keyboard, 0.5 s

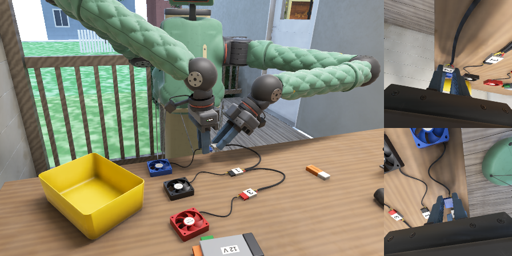R 40 339 660, 8 100 3, -32 0 95, 20. L 85 337 686, -65 73 -21, 32 0 -95, 23. Camera 390, 1 39 92, 100 -2 0

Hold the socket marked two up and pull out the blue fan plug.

R> d3 f34 s16 z16 L> f33 w1 z22
